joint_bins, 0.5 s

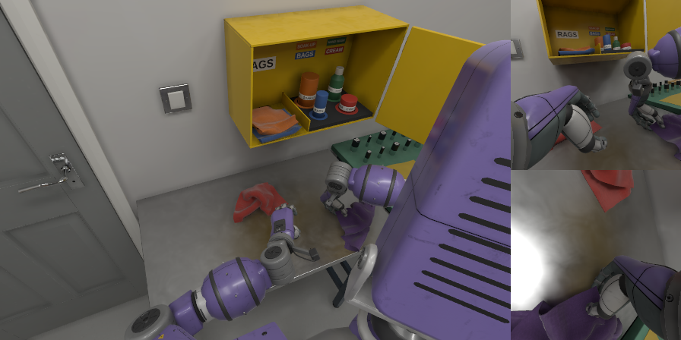R joints 84 50 -73 93 51 -88 17, 486 -312 27, -42 -49 -76, 81 17 -56, 27, tips 15 26 125, 21 68 126, 4 68 126, -13 68 122. L joints 72 31 -79 126 -7 -61 94, 449 -92 133, 28 -57 -77, -90 13 -42, 40, tips 15 -19 124, 21 -74 125, 4 -74 125, -13 -75 122. Torso joints 429. Base. Camera 62 214 824, 65 -28 -70, -38 -92 2

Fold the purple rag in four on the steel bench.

128 128 128 128 128 128 128 22 128 134 128 128 119 128 128 120 128 128 120 128 128 128 128 128 128 128 128 105 128 128 128 128 128 128 128 128 128 128 128 128 128 128 128 128
